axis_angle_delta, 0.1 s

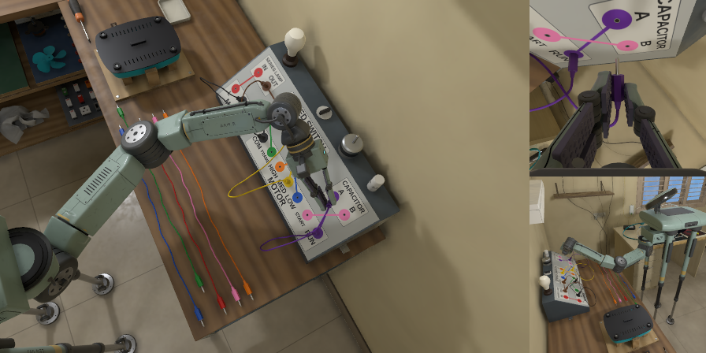R 878 -145 185, 17 -77 -61, 79 -27 56, 13. Base. Camera 531 -303 1008, 26 31 -91, 88 -46 10

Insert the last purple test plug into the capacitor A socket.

position: 1.0 0.2 -1.6; rotation: -0.10 0.08 0.99 0.5; gripper: 0.4
base: 0.0 0.0 0.0
